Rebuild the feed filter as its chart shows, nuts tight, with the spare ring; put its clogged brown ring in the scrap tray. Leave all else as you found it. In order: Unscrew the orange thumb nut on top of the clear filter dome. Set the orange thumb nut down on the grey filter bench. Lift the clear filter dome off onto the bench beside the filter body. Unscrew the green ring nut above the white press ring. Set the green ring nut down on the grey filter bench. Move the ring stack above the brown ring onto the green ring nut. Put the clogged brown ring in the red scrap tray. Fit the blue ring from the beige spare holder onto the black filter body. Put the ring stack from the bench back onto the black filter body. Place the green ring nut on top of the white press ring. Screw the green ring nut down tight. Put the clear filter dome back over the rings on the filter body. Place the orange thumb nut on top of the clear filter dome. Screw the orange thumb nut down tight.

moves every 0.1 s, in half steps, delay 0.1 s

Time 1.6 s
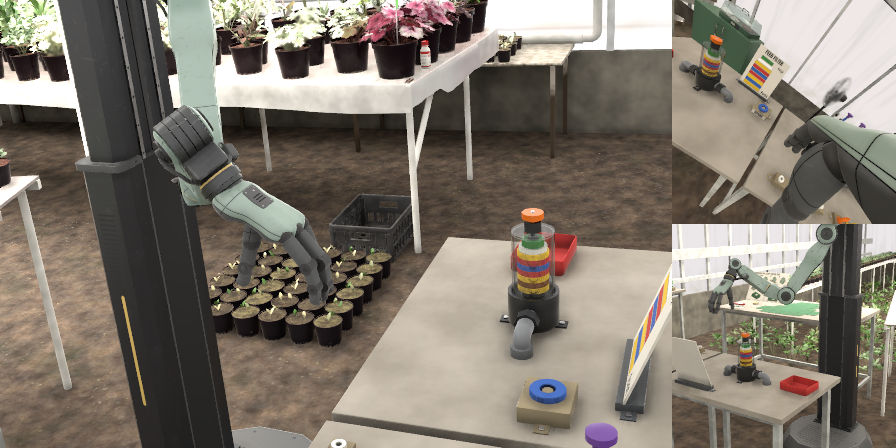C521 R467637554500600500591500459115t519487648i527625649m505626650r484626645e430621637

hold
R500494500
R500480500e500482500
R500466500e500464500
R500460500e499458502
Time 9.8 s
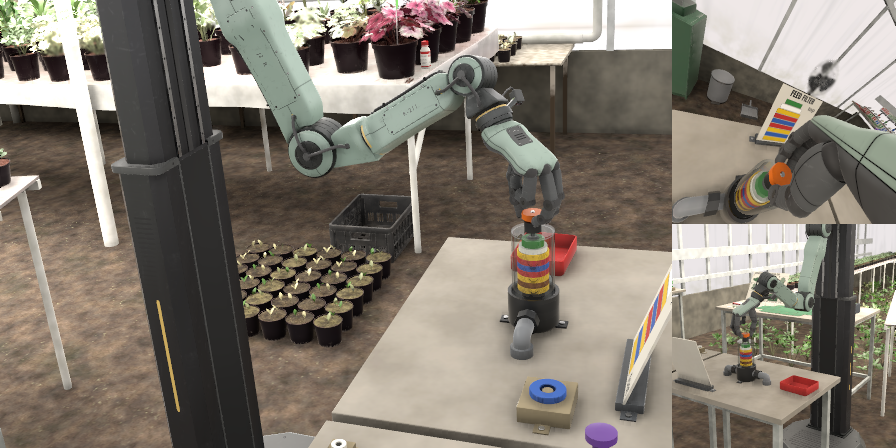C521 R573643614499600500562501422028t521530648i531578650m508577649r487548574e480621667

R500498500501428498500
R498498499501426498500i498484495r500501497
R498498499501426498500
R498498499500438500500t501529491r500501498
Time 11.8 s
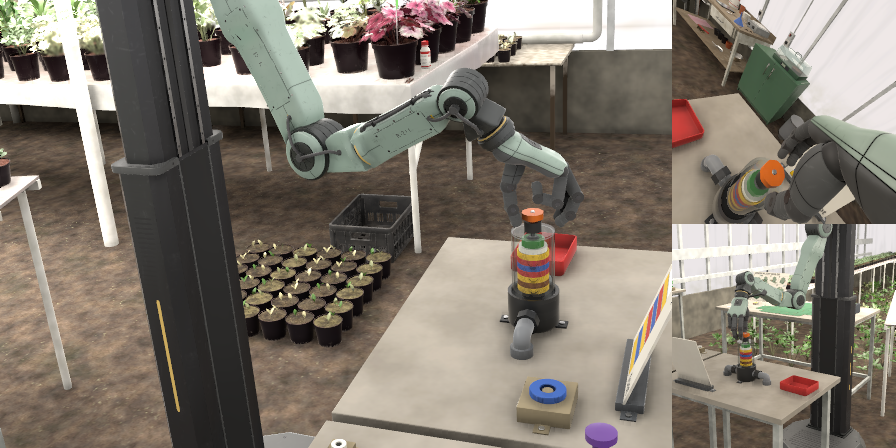C521 R576643609500600500600500494058t520517649i531594650m508594649r487549575e481618655

R553500488500504500500t499489500i500510500m500511500
R558498503500508500500t500489500i500511500m500511500r500500502
R549498511498510499500t500492500i500508500m500508500
R537498516499510497500t502496500i500505500
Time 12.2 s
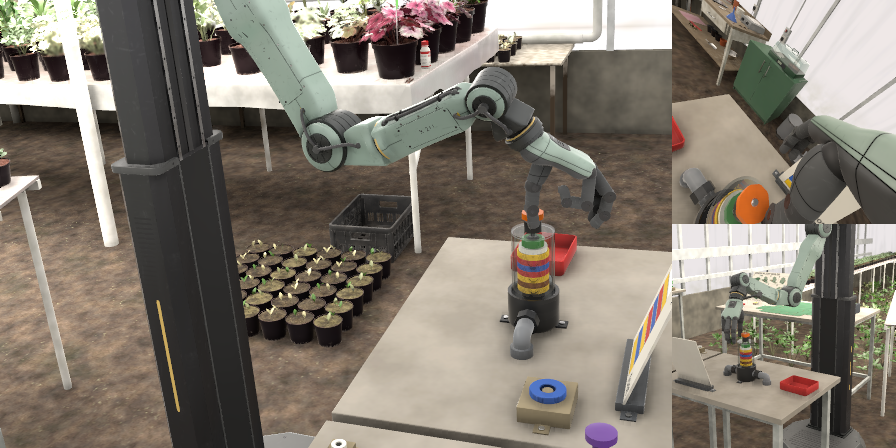C521 R587643607499600500600501490087t516502648i531608650m508608650r487549579e489613652

R524498527501512498500t506500501
R509500537500512500500t509500501
R491502541500512500500t513498501
R474504538500514500500t516492500
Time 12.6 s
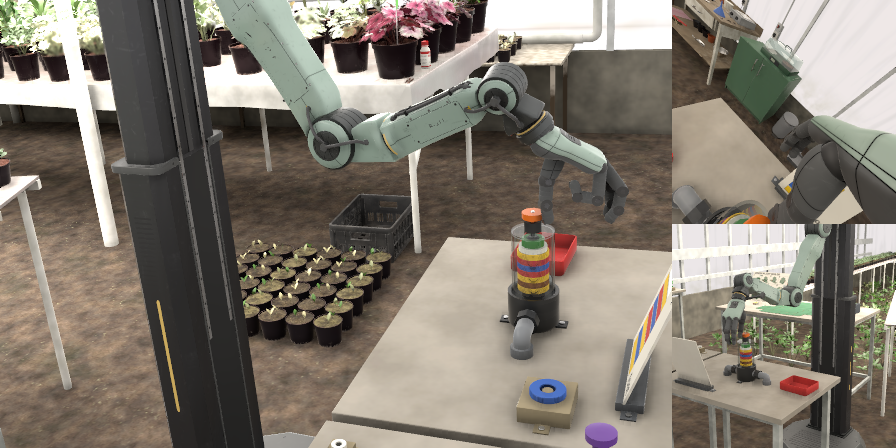C521 R592642611500600500599500484082t510510649i531611650m508610650r487549580e492613654

R459506523500514500500t514485500
R452508500500512500500t507481498
R458502476500512500500t499485498
R470500463500512500500t496490498
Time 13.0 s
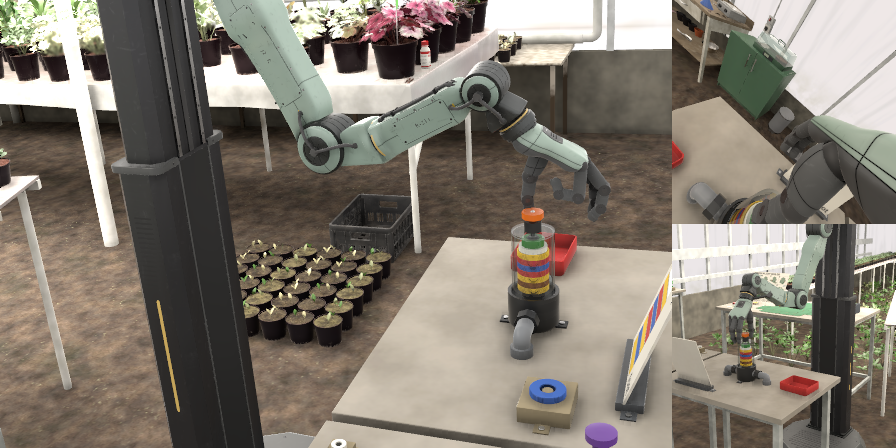C521 R585643615500600500597500475092t530500649i531611650m508610650r487549580e486617658

R486502455500510500500
R503502458500510500500t494500500
R519500467500510500500t493505501
R531498478500510500500t492509501
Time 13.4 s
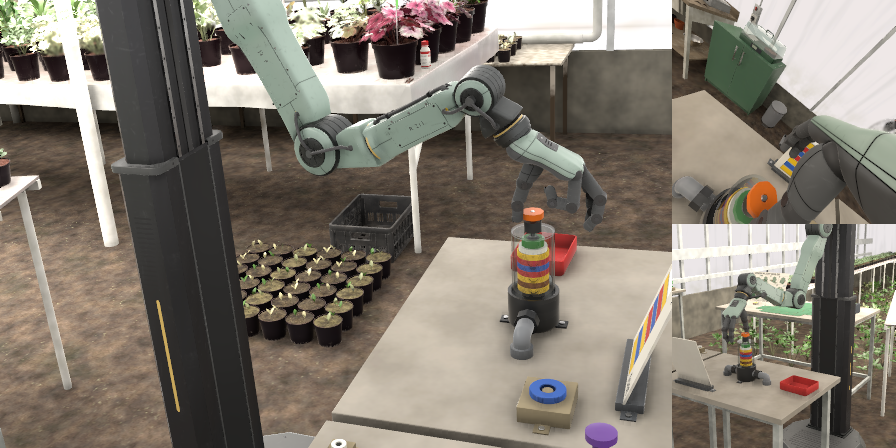C521 R582643606500600501594500467103t525489647i531611650m508610650r487549580e485616656

R538500494498510499500t495512501
R537502512498512499500t500511501
R526500528500512500500t504508501
R510500540500512500500t509505502
